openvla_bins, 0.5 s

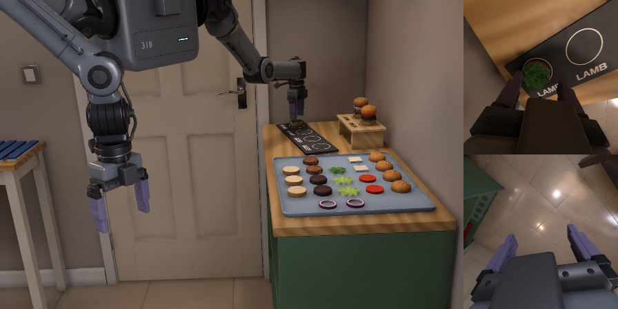R -219 123 958, 6 94 33, -64 28 -71, 94. L 289 -176 2107, 6 94 33, -51 32 -80, 66. Base. Camera 1460, -6 -94 -33

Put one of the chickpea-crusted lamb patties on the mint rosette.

128 128 128 128 128 128 255 126 155 45 128 137 132 178 128 128 128
